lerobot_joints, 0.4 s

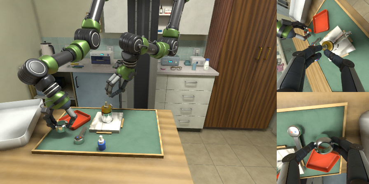R joints 17 29 55 35 -95 73, 609 -321 943, -1 -6 -100, 0 -100 6, 40, tips 0 -28 144, 12 29 146, -12 29 146. L joints -34 15 91 9 -109 -13, 498 -131 1041, 30 -56 -78, -59 54 -61, 4, tips 0 11 145, 12 -10 146, -12 -10 146. Torso joints 816. Base. Camera 1117 4 1343, -90 -2 -43, -3 100 2
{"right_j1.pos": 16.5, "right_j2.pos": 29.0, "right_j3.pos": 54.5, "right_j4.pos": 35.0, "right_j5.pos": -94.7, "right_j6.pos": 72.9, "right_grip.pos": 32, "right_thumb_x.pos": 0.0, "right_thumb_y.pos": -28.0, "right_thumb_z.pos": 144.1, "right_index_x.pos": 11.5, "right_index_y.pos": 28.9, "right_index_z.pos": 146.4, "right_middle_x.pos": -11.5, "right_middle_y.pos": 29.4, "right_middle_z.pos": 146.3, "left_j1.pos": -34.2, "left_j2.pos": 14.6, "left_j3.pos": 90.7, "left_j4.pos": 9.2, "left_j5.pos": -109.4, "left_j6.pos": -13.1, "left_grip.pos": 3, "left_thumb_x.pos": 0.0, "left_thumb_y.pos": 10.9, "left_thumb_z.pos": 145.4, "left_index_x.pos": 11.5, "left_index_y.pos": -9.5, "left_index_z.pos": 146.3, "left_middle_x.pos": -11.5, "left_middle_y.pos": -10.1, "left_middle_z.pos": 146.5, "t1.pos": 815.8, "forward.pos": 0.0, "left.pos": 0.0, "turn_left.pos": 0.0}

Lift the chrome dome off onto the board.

{"right_j1.pos": 16.5, "right_j2.pos": 30.7, "right_j3.pos": 45.7, "right_j4.pos": 34.8, "right_j5.pos": -88.5, "right_j6.pos": 68.6, "right_grip.pos": 20, "right_thumb_x.pos": 0.0, "right_thumb_y.pos": 3.7, "right_thumb_z.pos": 131.3, "right_index_x.pos": 11.5, "right_index_y.pos": 1.7, "right_index_z.pos": 137.4, "right_middle_x.pos": -11.5, "right_middle_y.pos": 2.2, "right_middle_z.pos": 137.3, "left_j1.pos": -37.3, "left_j2.pos": 28.5, "left_j3.pos": 72.6, "left_j4.pos": -12.0, "left_j5.pos": -108.5, "left_j6.pos": -65.2, "left_grip.pos": 3, "left_thumb_x.pos": 0.0, "left_thumb_y.pos": 11.1, "left_thumb_z.pos": 145.5, "left_index_x.pos": 11.5, "left_index_y.pos": -9.8, "left_index_z.pos": 146.5, "left_middle_x.pos": -11.5, "left_middle_y.pos": -10.6, "left_middle_z.pos": 146.3, "t1.pos": 815.8, "forward.pos": 0.1, "left.pos": 0.0, "turn_left.pos": 0.0}
